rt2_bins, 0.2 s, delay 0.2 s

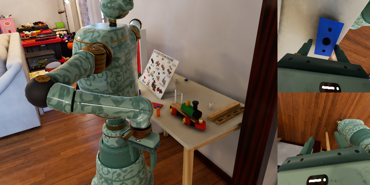R 321 -466 181, 0 0 -100, -96 26 0, 68. L -29 421 33, 0 1 -100, -56 -83 -1, 74. Base. Camera 500 -999 711, -29 86 -43, 96 29 -6

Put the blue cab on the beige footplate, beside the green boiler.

0 128 128 128 128 128 128 97 128 128 128 128 128 128 177 128 128 128
